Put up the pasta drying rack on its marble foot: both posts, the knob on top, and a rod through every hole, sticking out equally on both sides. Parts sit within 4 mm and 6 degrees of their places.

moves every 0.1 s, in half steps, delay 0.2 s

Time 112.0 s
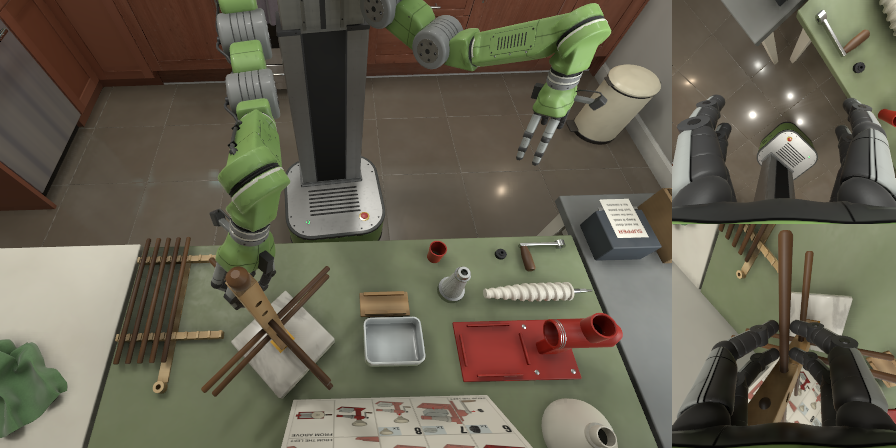C560 R454653303474592470561539569012t519487647i518515647m482514647r482486646e456619394 L622661401514598486437498422126t518574647i518426647m482426647r482574647e560632456

Ri500502500
Rm500501500
hold
hold
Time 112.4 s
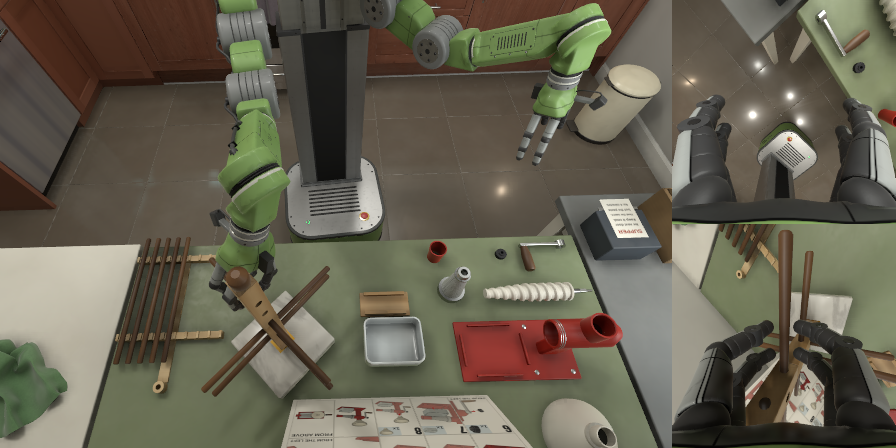C560 R454653303474592470561539569021t519481647i518519647m482519647r482482646e456619394 L622661401514598486437498422126t518574647i518426647m482426647r482574647e560632456

R499492506
R500482512
R499466518
R496454527502502500500
R481448537502508500500
R462450546502514500500
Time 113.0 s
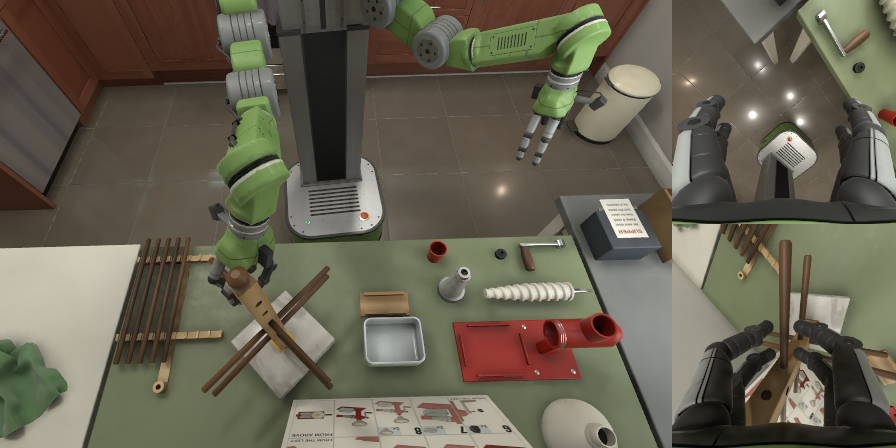C560 R454646307474592470561539568021t519481647i518519647m482519647r482482646e456618395 L622661401514598486437498422126t518574647i518426647m482426647r482574647e560632456

R444466559504518499500
R431486567506522499500
R426510570506526499500
R427530568504528501500
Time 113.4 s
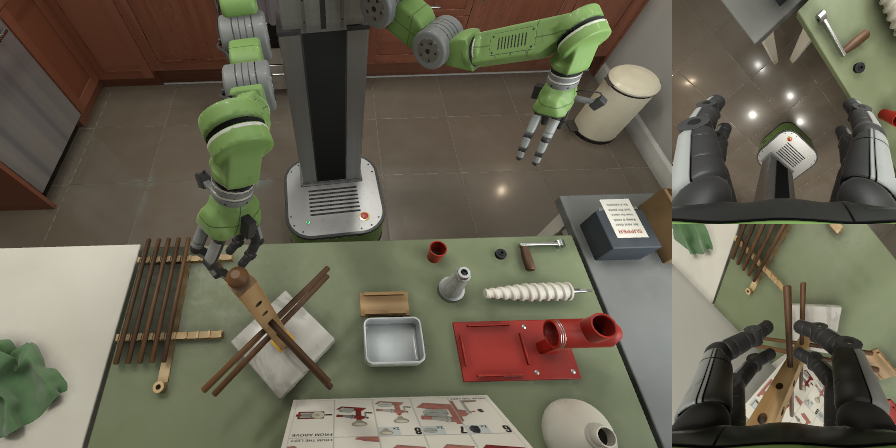C560 R444639319471592475570538561021t519481647i518519647m482519647r482481646e452618401 L622661401514598486437498422126t518574647i518426647m482426647r482574647e560632456

R431548565504528501500
R432560559504528501500
R435570550502526500500
R438578544502526500500
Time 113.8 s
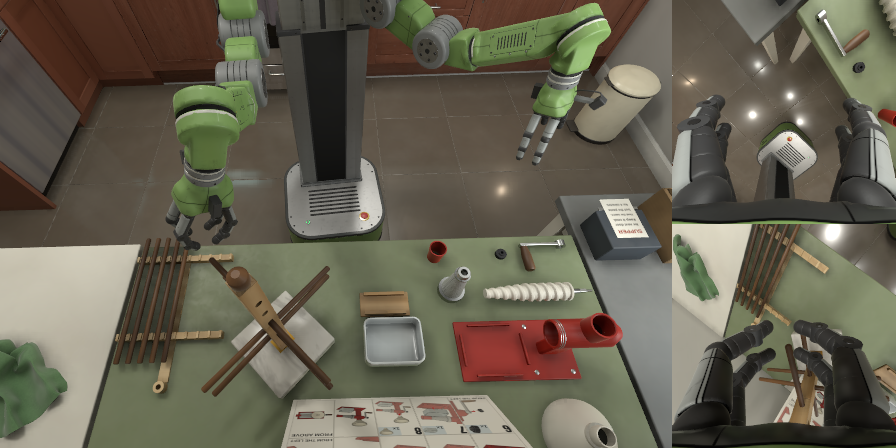C560 R429648333467593483580537546021t519481647i518519647m482519647r482481646e446627411 L622661401514598486437498422126t518574647i518426647m482426647r482574647e560632456

R439582535502528502500
R439584525500528500500
R440584515498528500500
R438586507498528500500
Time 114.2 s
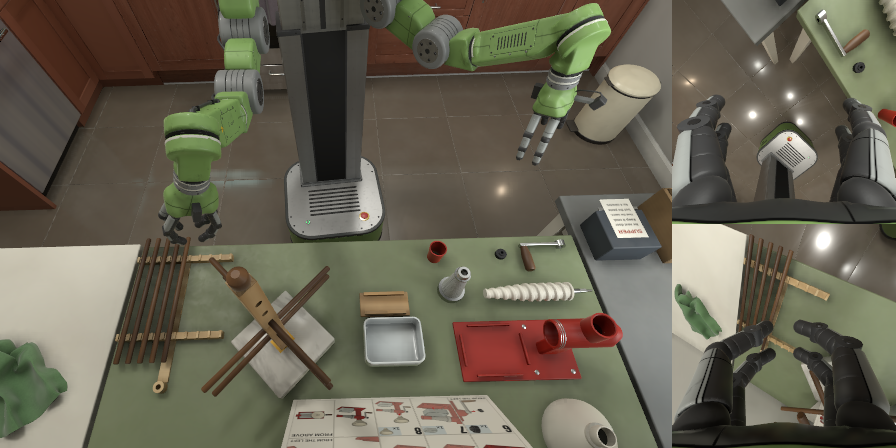C560 R417663340464593489587537532021t519481647i518519647m482519647r482481646e441638417 L622661401514598486437498422126t518574647i518426647m482426647r482574647e560632456

R441584495498526500500
R443582484498526500500
R453576481498522500500
R463566483498516500500
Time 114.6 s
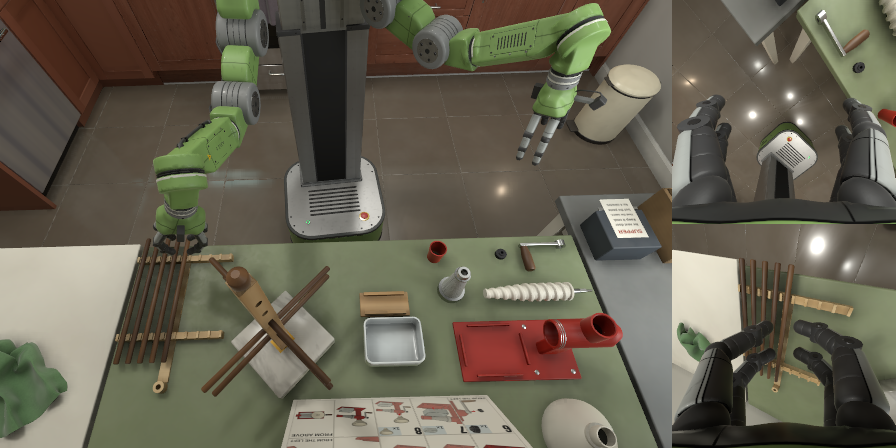C560 R404682340463593496592537513021t519481647i518519647m482519647r482481646e436644416 L622661401514598486437498422126t518574647i518426647m482426647r482574647e560632456

R480546489498508500500
R493526497
R500510500496500501500
R500502502
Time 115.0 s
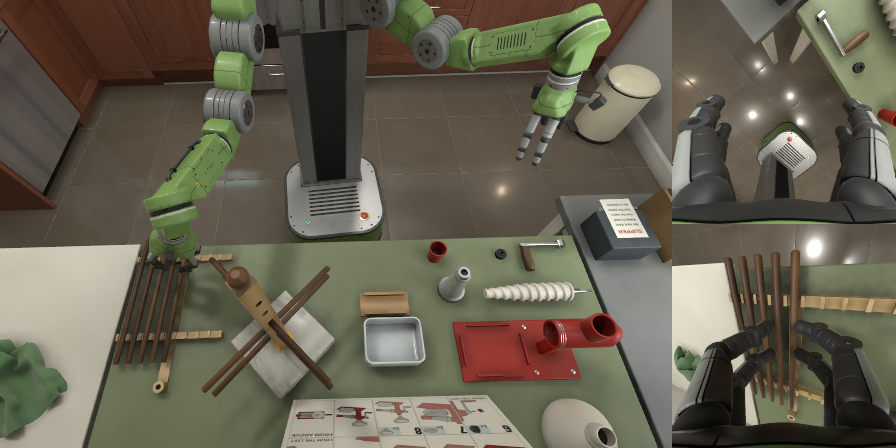C560 R398695337463593500593537503021t519481647i518519647m482519647r482481646e434645413 L621661401514598486437498422126t518574647i518426647m482426647r482574647e560632456

hold
hold
R500506500
R500516500
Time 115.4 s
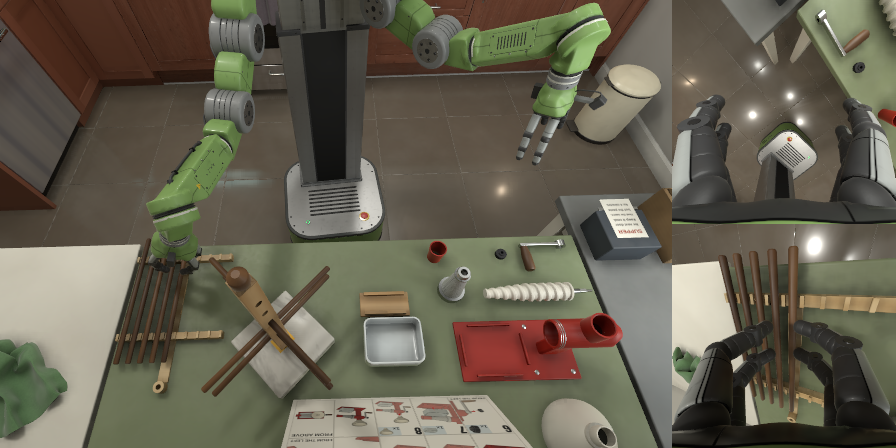C560 R398696337463593499593537503021t519481647i518519647m482519647r482481646e434646413 L622661401514598486437498422126t518574647i518426647m482426647r482574647e560632456

R500526500
R500534502
R500536502
R500530502500500500500
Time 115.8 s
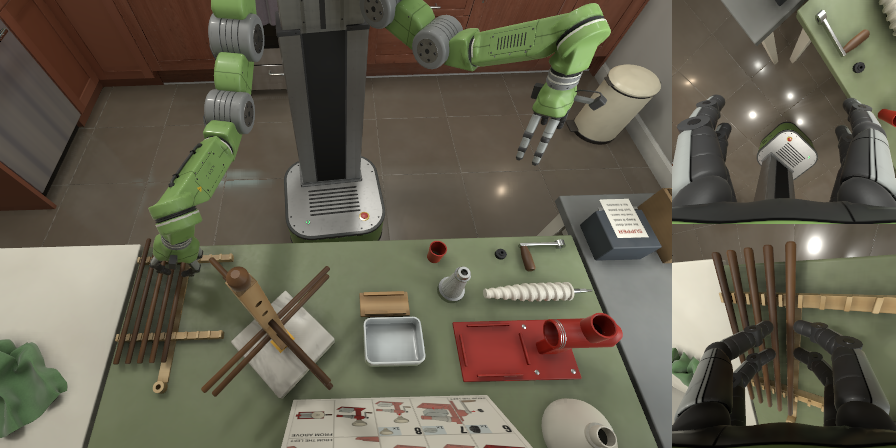C560 R398700336463593499593537503021t519481647i518519647m482519647r482481646e434646413 L622661401514598486437498422126t518574647i518426647m482426647r482574647e560632456

R500520502
R500512502
R498504502
hold
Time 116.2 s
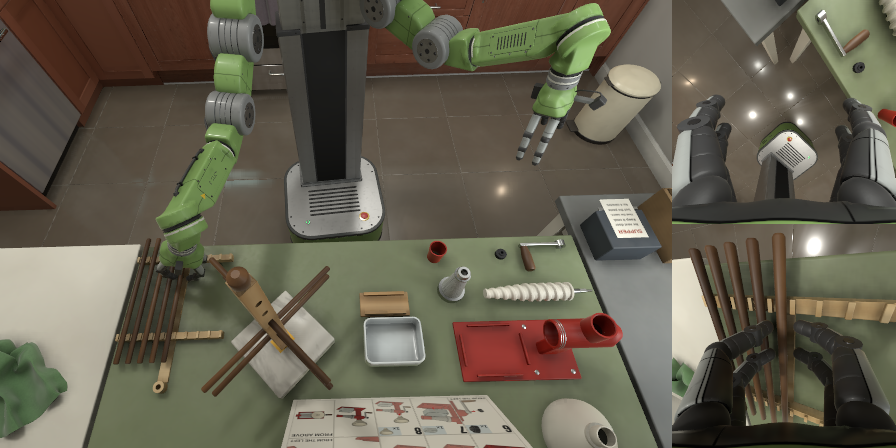C560 R398706337463593499593537503021t519481647i518519647m482519647r482481646e434647413 L622661401514598486437498422126t518574647i518426647m482426647r482574647e560632456

hold
hold
R498500500t500506500i500495500m500494500r500505500
R496500501
R494498503t500506500i500495500m500494500
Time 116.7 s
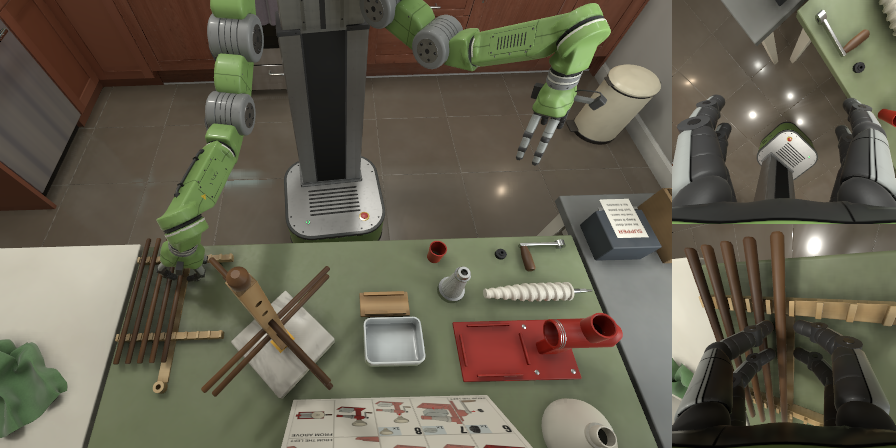C560 R398707337463593499593537503021t519481647i518519647m482519647r482482646e434647413 L622661401514598486437498422126t518574647i518426647m482426647r482574647e560632456

Rt500506500i500495500m500494500r500505500
R498498502t500506500i500495500m500494500r500505500
Rt500501500i500499500m500498500r500505500
Rt500504498i500495498m500494497r500504498
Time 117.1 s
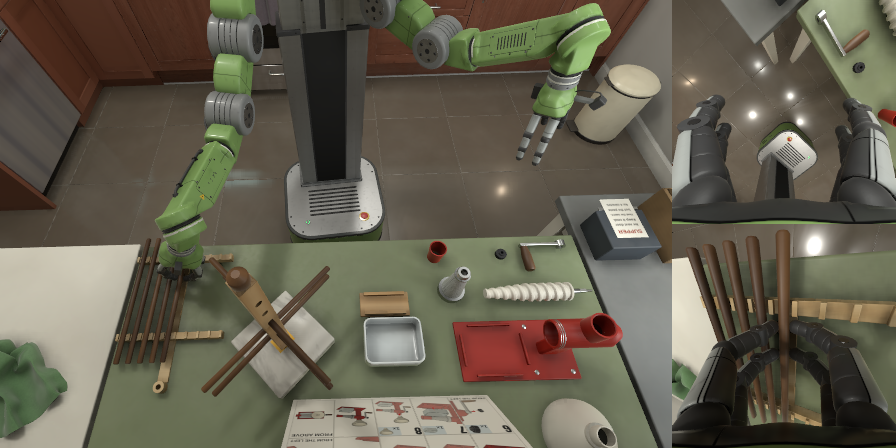C560 R397707337463593499593537503009t519488647i518514647m482513647r482487647e434647413 L622661401514598486437498422126t518574647i518426647m482426647r482574647e560632456

Rt500507496i500489495m500489495r500509496
Rt500508496i500488495m500488494r500510495
hold
hold
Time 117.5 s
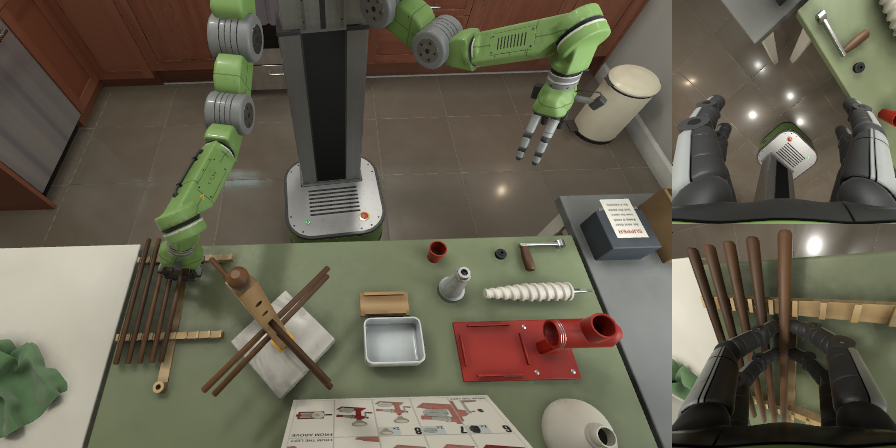C560 R397707337463593499593537503007t519489647i518513647m482511647r482488647e434647413 L622661401514598486437498422126t518574647i518426647m482426647r482574647e560632456

R498490502m500489496
R500478502
R500460502498502498500
R501444504498504498500
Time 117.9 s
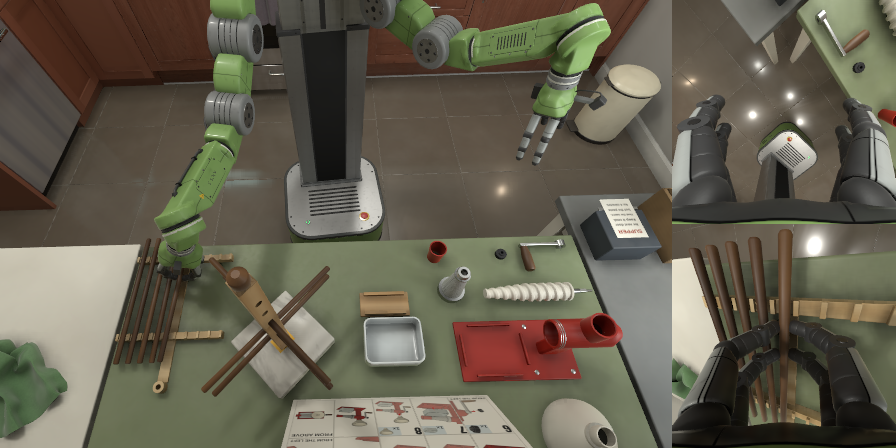C560 R397705337463593499593537503007t519489647i518513647m482511647r482488646e434647413 L622661401514598486437498422126t518574647i518426647m482426647r482574647e560632456

R505430509493510497500
R512426514487518494500
R521422519482524491500
R532422526480528489500
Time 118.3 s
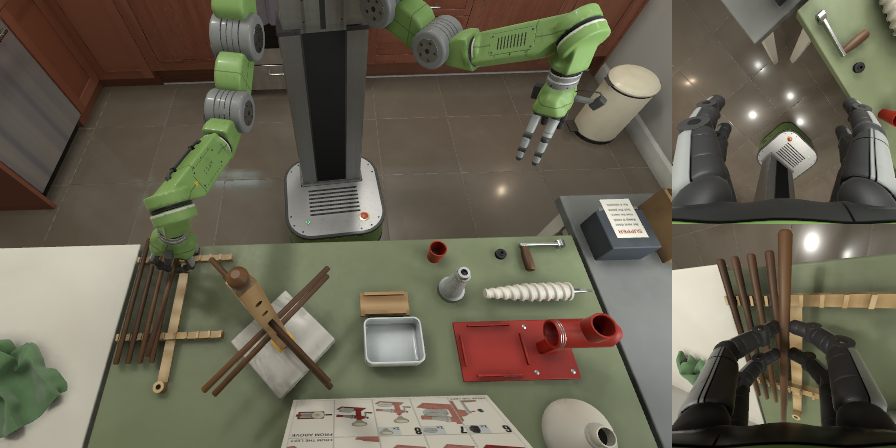C560 R398691338465594496594535493007t519489647i518513647m482511647r482488646e434646415 L622661401514598486437498422126t518574647i518426647m482426647r482574647e560632456

R547422527478528487500
R561426529478528487500
R573430529480526487500
R581434530480524485500
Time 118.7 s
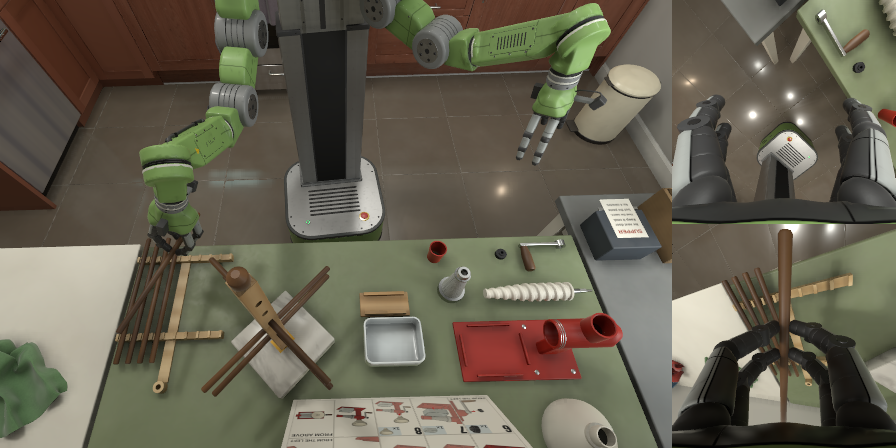C560 R410673344472595485592522467007t519489647i518513647m482511647r482488646e436647422 L622661401514598486437498422126t518574647i518426647m482426647r482574647e560632456

R587440529482522485500
R591448527483518484500
R595454524485516484500
R599458524487514484500
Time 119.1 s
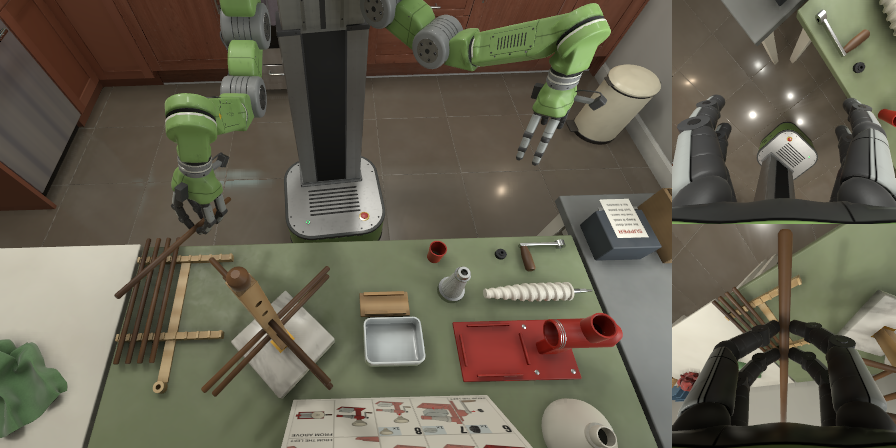C560 R427661349478594475588508453007t519489647i518513647m482511647r482488646e442646428 L622661401514598486437498422126t518574647i518426647m482426647r482574647e560632456

R602462521489512483500
R602466519491512483500
R603470515493510481500
R605472513495508481500
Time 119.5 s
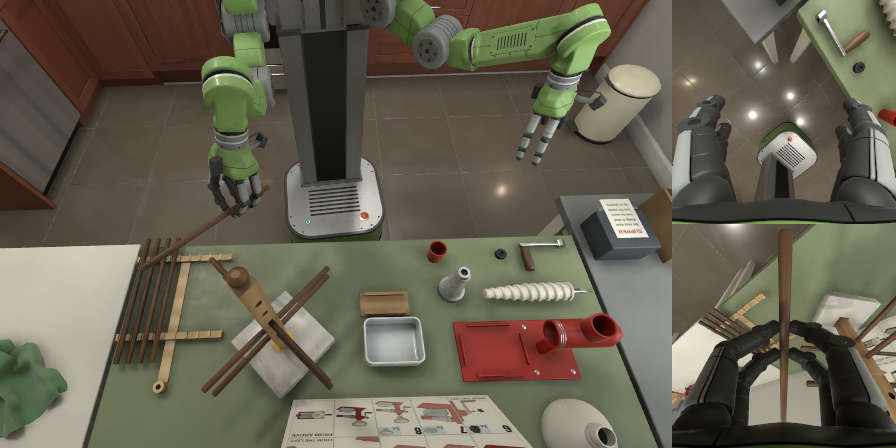C560 R452652353488594468582492444007t519489647i518513647m482511647r482488646e448642431 L622661401514598486437498422126t518574647i518426647m482426647r482574647e560632456

R606476508497506478500
R606478502497506478500
R607482496499504478500
R606486492500504476500
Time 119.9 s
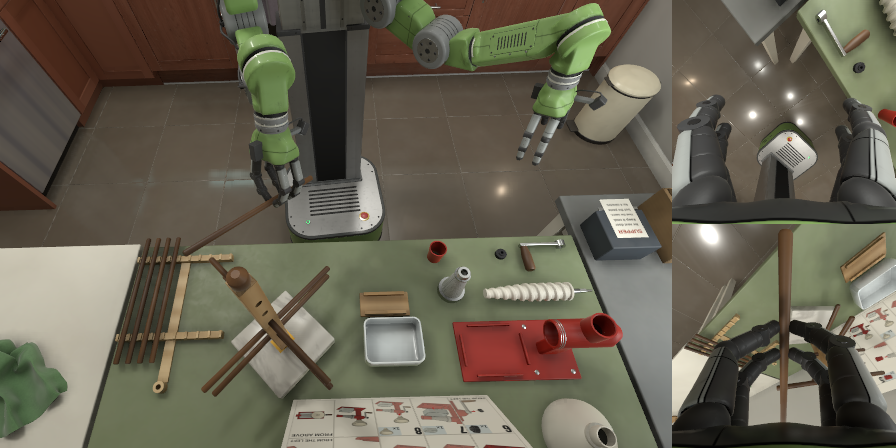C560 R473648354498594466578480440007t519489647i518513647m482511647r482488646e454639430 L622661401514598486437498422126t518574647i518426647m482426647r482574647e560632456

R605490484504502473500
R601492475506502473500
R591496462506500473500
R578500454506498475500
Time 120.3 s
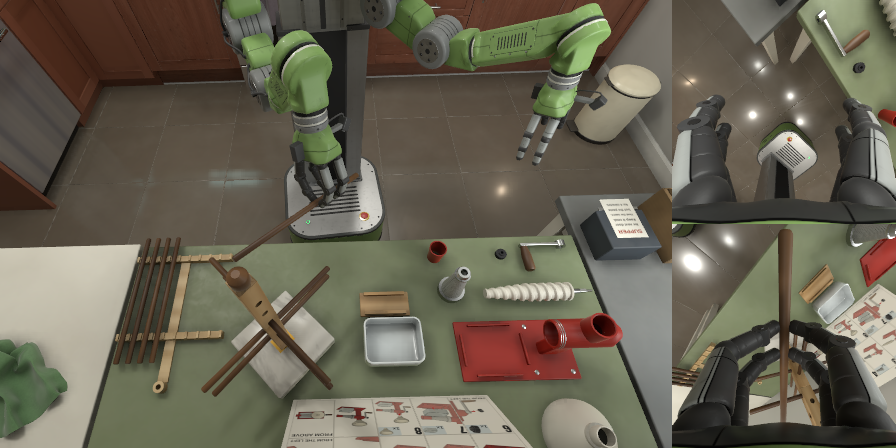C560 R499646349516594469570467437007t519489647i518513647m482511647r482488646e463638422 L622661401514598486437498422126t518574647i518426647m482426647r482574647e560632456

R548500454507498481500
R518498461504500485500
R498498474
R490498487
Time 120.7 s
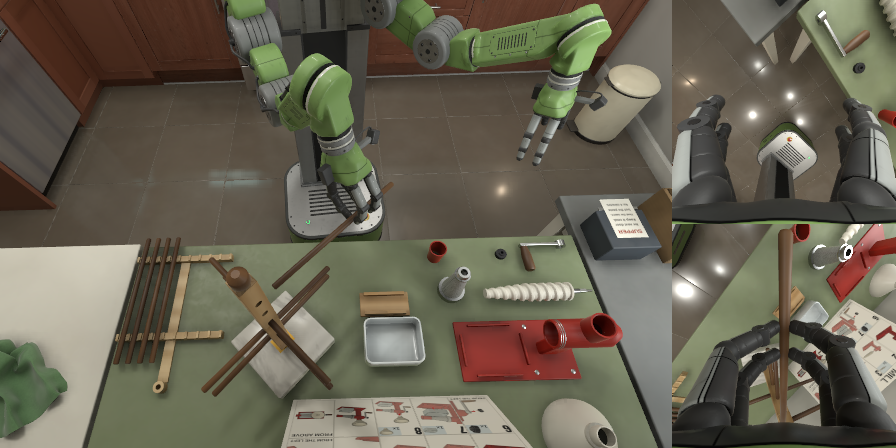C560 R509646340527593473567462436007t519489647i518513647m482511647r482488646e467638411 L622661401514598486437498422126t518574647i518426647m482426647r482574647e560632456

Re488470514
R496498501
hold
hold
